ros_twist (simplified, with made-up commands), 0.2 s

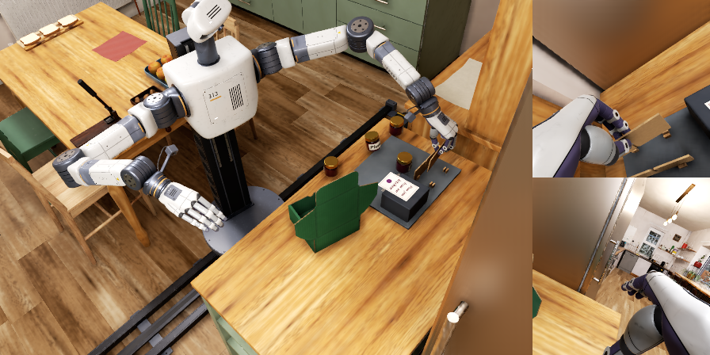R 590 -301 352, 42 37 -83, 84 19 51, 96, tips 15 -12 123, 21 106 124, 4 106 125, -13 107 122, -28 104 102. L 671 502 149, 0 0 -100, -95 -31 0, 0, tips 15 -40 124, 24 -54 125, 7 -54 125, -10 -40 61, -21 -40 55. Base. Camera 1327 -473 1288, -60 29 -74, 54 83 -12

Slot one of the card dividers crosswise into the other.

right_twist: {linear: {x: 0.000, y: 0.000, z: 0.000}, angular: {x: 0.00, y: 0.00, z: 0.00}}
right_gripper: {position: 0.096}
right_thumb: {thumb_x: 0.000, thumb_y: 0.000, thumb_z: 0.000}
right_index: {index_x: 0.000, index_y: 0.000, index_z: 0.000}
right_middle: {middle_x: 0.000, middle_y: 0.000, middle_z: 0.000}
right_ring: {ring_x: 0.000, ring_y: 0.000, ring_z: 0.000}
right_little: {little_x: 0.000, little_y: 0.000, little_z: 0.000}
left_twist: {linear: {x: -0.088, y: -0.020, z: 0.033}, angular: {x: -0.03, y: 0.02, z: 0.90}}
left_gripper: {position: 0.000}
left_thumb: {thumb_x: 0.000, thumb_y: 0.000, thumb_z: 0.000}
left_index: {index_x: 0.000, index_y: 0.000, index_z: 0.000}
left_middle: {middle_x: 0.000, middle_y: 0.000, middle_z: 0.000}
left_ring: {ring_x: 0.000, ring_y: 0.000, ring_z: -0.009}
left_little: {little_x: -0.002, little_y: 0.001, little_z: -0.008}
cmd_vel: {linear: {x: 0.000, y: 0.000}, angular: {z: 0.00}}
